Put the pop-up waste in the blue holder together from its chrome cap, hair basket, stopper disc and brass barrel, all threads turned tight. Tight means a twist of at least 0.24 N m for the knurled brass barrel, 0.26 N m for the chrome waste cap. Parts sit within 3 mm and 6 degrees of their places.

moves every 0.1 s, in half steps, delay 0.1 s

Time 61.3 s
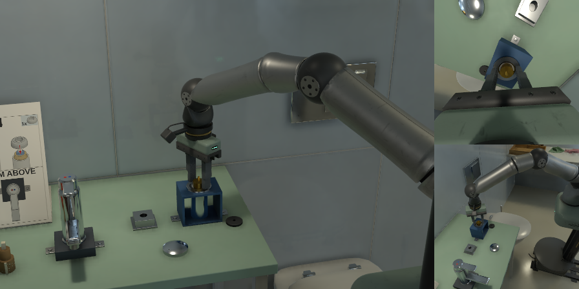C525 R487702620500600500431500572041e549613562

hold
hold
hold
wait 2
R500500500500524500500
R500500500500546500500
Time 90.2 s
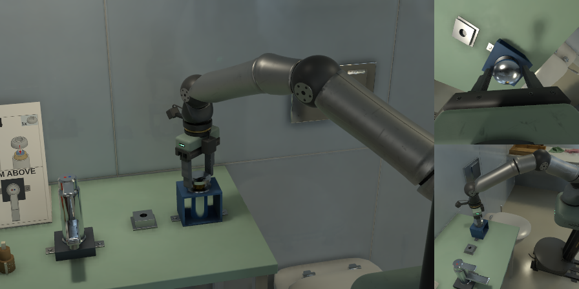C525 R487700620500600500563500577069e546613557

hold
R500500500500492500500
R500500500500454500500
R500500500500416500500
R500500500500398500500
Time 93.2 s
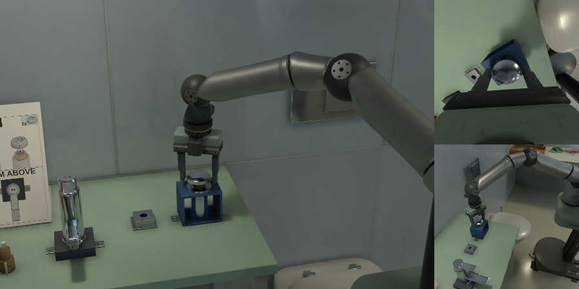C525 R487700620500600501600500491069e565619580

R500502500500394500500e511516516
R500500500500394500500
R499500502500394500500
R501500498500400500500
R500500500500438500500
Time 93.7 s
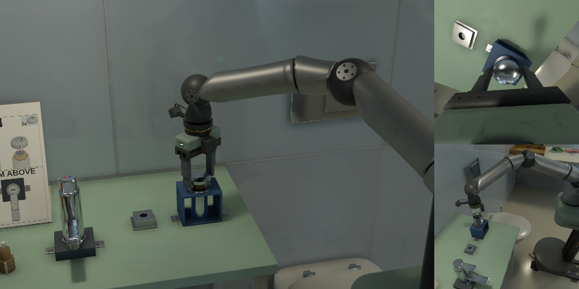C525 R487700620500600500561500579069e568623583

hold
R500500500500498500500
R500500500500500500476
R500500500
hold
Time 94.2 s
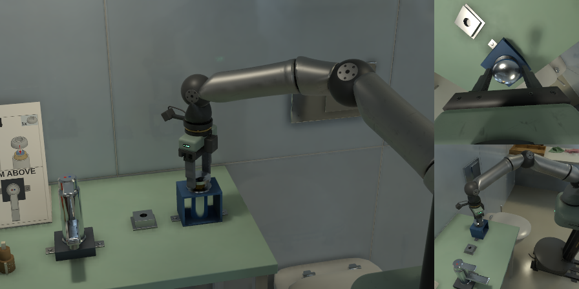C525 R487700620500600500546500589058e568623584

hold
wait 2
R500502500500546500500
R500502500500590500500
R500502500500606500500e493492491
R500502500500606500500
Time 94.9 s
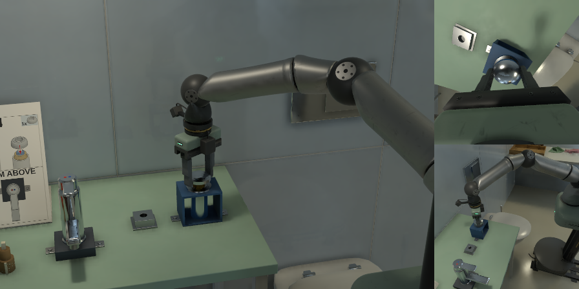C525 R487700620500600500579500561058e567622583

R500500500500606500500
R500500500500608500500
R500500500500606500500
R500500500502606501500
R500500500502606501500
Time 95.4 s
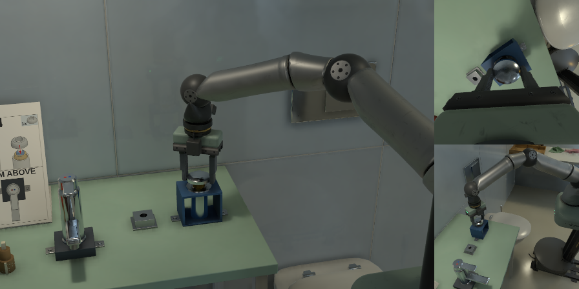C525 R487700620500600500594500465058e565619580

R500500500502606501500
R500500500502606501500e493490491
R500500500502608501500
R500500500502608501500
R500500500502606501500
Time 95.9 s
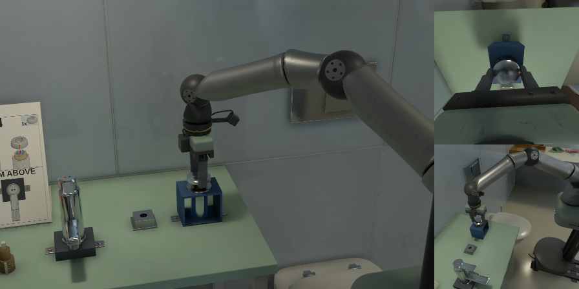C525 R487700620501600500519500402058e562616576

R500500500502606501500
R500500500502606501500
R500500500502606501500
R500500500502606501500
R500500500500606500500
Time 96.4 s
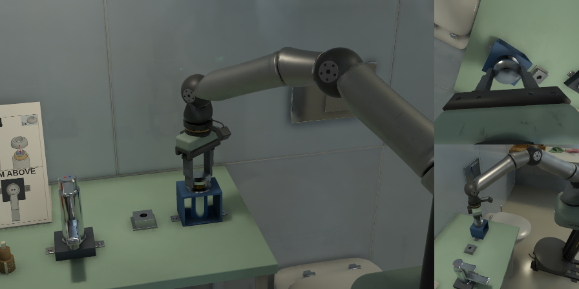C525 R487700620500600500427500431058e559613572

R500500500500608500500
R500500500500608500500
R500500500500606500500
R500500500500606500500
R500500500500606500500
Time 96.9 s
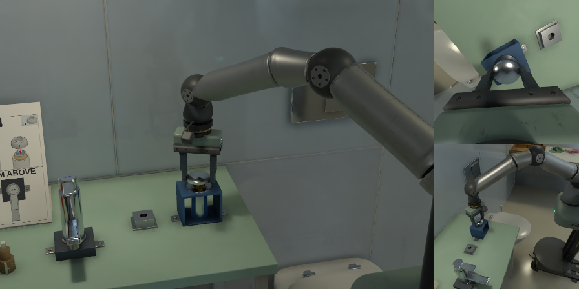C525 R487700620500600500403500526058e554612567

R500500500500606500500e489500487
R500500500500606500500
R500500500500606500500
R500500500500608500500
R500500500500608500500
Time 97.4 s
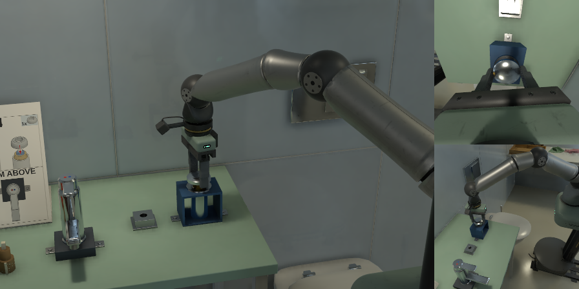C525 R487700620500600500471500596058e551612563

R500500500500606500500
R500500500500606500500
R500500500500598500500
R500500500500562500500
hold
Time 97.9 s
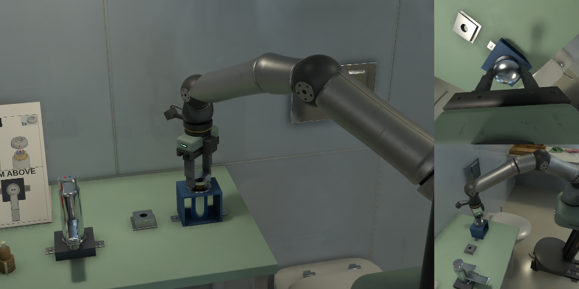C525 R487700620500600500561500580058e546612558

hold
hold
R500500500500500500511
hold
hold
hold
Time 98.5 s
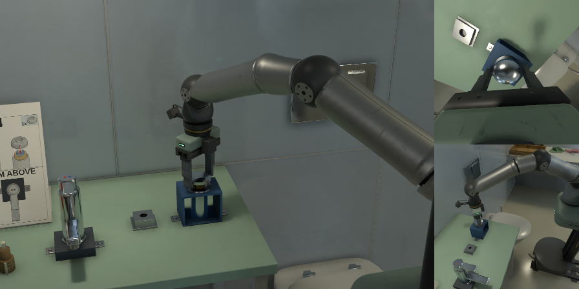C525 R487700620500600500564500577069e546613557

R500500500500476500500
R500500500500432500500
R500500500500402500500
R500500500500394500500
R500498500500394500500
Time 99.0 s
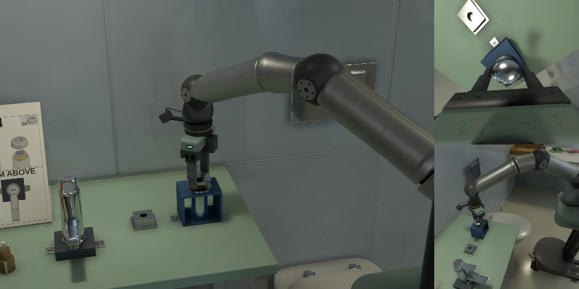C525 R487700620500600500525500597069e548612559

R500498500500394500500
R500500500500394500500e519500523
R500502500500394500500
R502500501500394500500
R500500500501394498500
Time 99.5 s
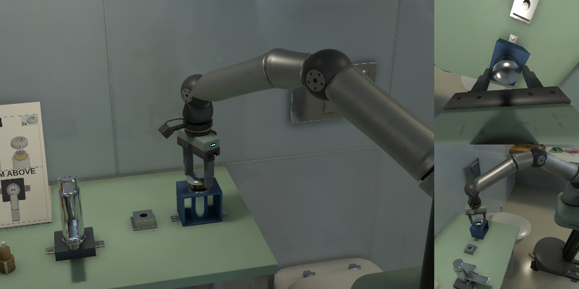C525 R487700620500600500431499572069e552612564

R500500500501394498500
R500500500498394499500
R500500500498394499500
R500500500500394500500
R500500500500394500500
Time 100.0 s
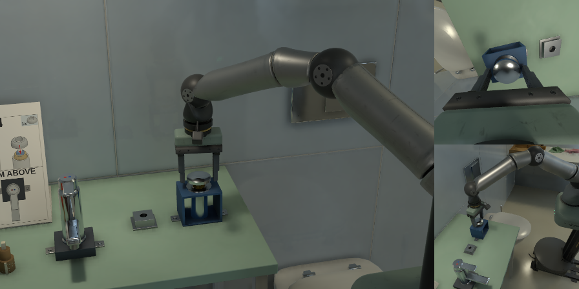C525 R487700620500600500402500480069e556613569

R500500500500394500500
R500502500500394500500
R501500498501394498500
R500500500501394498500
R500500500500394500500e515512523
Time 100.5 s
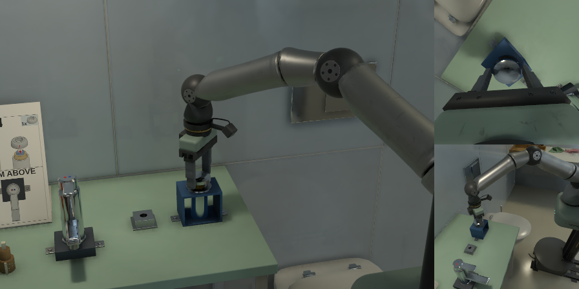C525 R487700620500600501466501406069e560614573

R500500500500394500500
R500500500500394500500
R498502499499394497500
R501500503501394498500
R500500500500392500500
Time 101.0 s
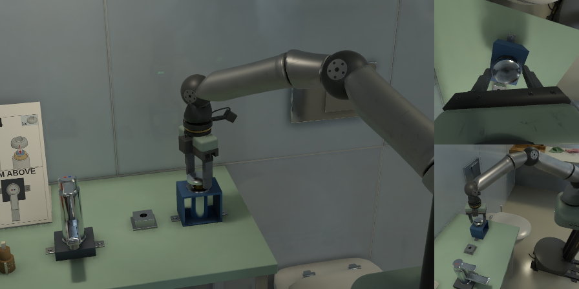C525 R487700620500600500561500421069e563617578

R501500498500394500500
R500500500500394500500
R500500500500394500500
R502500501500394500500e512518519
R500502500500394500500
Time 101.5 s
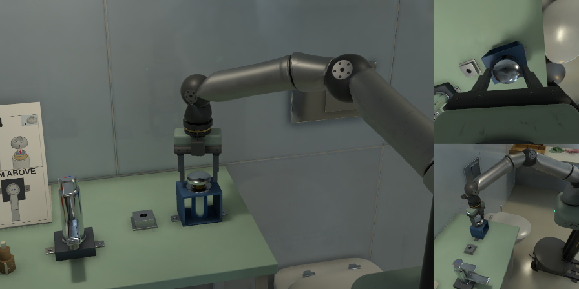C525 R487700620500600501599500511069e566620581

R499500502500394500500
R498500499500394500500
R500500500500418500500
R502500501500460500500
hold
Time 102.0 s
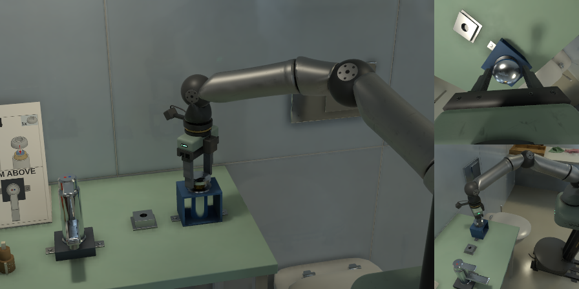C525 R487700620500600501550500587069e568623584

hold
R500500500500502500476
hold
hold
R500500500
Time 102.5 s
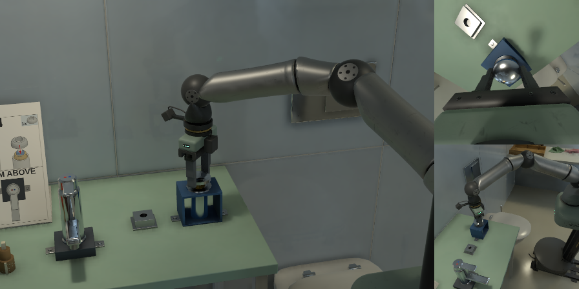C525 R487700620500600500546500589058e568624584

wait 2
R500500500500544500500
R500500500500590500500
R500500500500604500500
R500500500500606500500
R500500500500606500500e493492491
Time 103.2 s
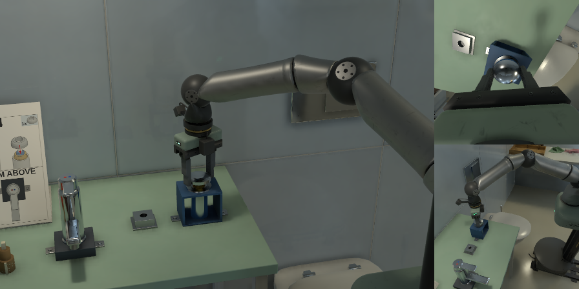C525 R487700620500600500585500553058e567621582

R500500500500606500500
R500500500500606500500
R500500500500606500500
R500500500500606500500
R500500500500606500500
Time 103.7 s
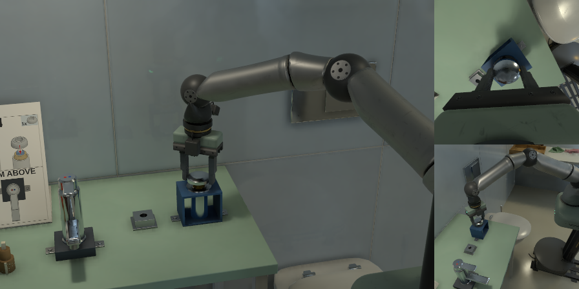C525 R487700620500600500590500456058e564619579

R500500500502606501500
R500500500502606501500
R500500500502606501500
R500500500500606500500e491492488
R500500500500606500500
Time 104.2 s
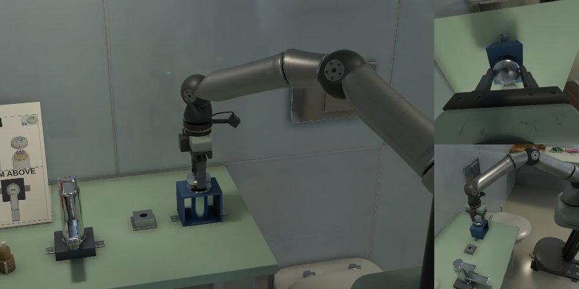C525 R487700620500600500511500401058e561615575

R500500500500606500500
R500500500500606500500
R500500500500606500500
R500500500500606500500
R500500500500606500500
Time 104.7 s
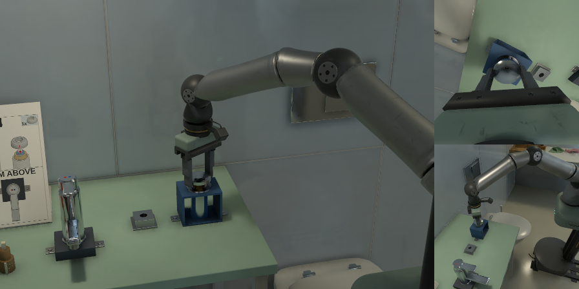C525 R487700620500600500422500438058e558613571

R500500500500606500500
R500498500500606500500e489496487
R500498500500606500500
R500498500500606500500
R500498500500606500500
